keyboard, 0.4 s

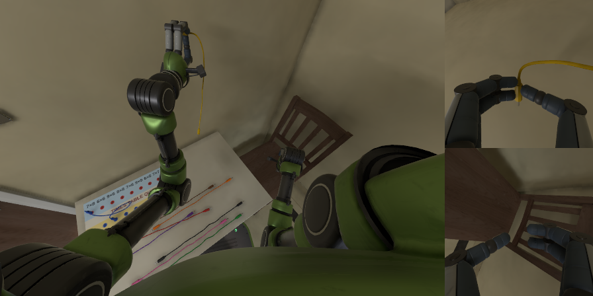R 337 760 413, 23 70 67, 22 -71 66, 25, tips 0 -21 130, 12 20 131, -12 20 131. L -103 172 493, 19 -48 86, 10 88 47, 5, tips 0 11 128, 12 -10 130, -12 -11 130. Base. Camera 805, 0 84 54, 100 0 0

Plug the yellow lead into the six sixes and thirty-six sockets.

L> r31 s2 i3 l1 x5
